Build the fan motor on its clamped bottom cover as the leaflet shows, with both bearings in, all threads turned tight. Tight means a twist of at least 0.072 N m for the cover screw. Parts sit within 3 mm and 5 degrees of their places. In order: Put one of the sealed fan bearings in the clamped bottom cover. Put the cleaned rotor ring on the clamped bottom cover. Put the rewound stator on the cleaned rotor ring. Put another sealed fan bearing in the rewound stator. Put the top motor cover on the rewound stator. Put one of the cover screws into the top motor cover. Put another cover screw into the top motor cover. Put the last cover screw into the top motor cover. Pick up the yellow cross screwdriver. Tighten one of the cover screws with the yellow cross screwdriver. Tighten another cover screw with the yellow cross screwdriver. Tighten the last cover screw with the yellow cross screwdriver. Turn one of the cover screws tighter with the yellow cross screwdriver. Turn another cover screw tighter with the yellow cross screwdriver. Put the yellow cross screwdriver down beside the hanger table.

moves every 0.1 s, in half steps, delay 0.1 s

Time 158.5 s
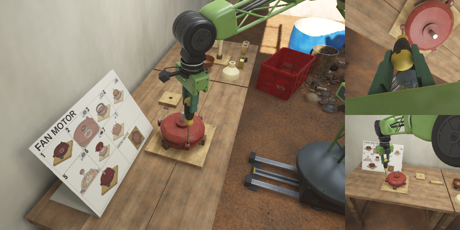C541 R514626398500600500468500595032e621539435

R498506500500584500500
R498506500500584500500
R500506500500584500500
R500506500500584500500
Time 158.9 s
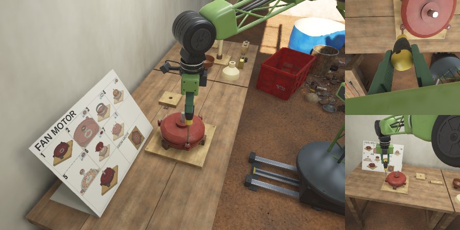C541 R514627398500600500529500596032e620539435

R500506500502584500500
R500506500502584500500
R500506500500584500500
R500504500500586500500
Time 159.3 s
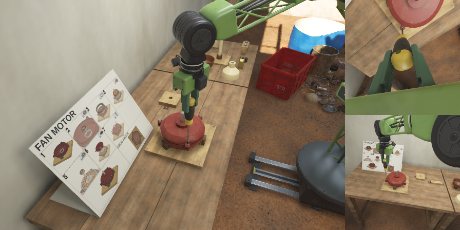C541 R514627397500600500573500568032e620539435

R500504500500586500500
R500504500500584500500
R500504500500584500500
R500504500500584500500
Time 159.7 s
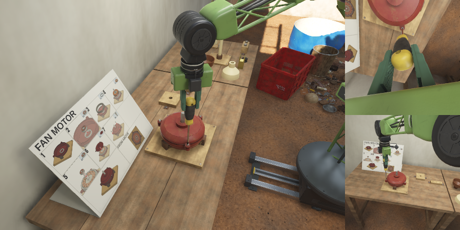C541 R514627397500600499600500505032e621539435

R500504500500584500500
R498504500500584500500
R498504500500584500500
R500504500500584500500
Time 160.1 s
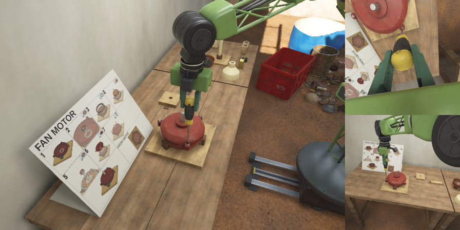C541 R514627397500600500585500447032e620539435

R500504500500584500500
R500504500500568500500
R500504500500536500500
R500504500500512500500
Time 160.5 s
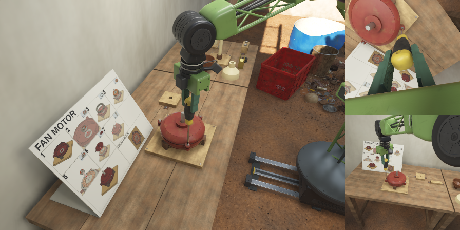C541 R514627398500600499553500415032e621539435

hold
hold
R500498500
R500492500500496500500
R500490500500468500500
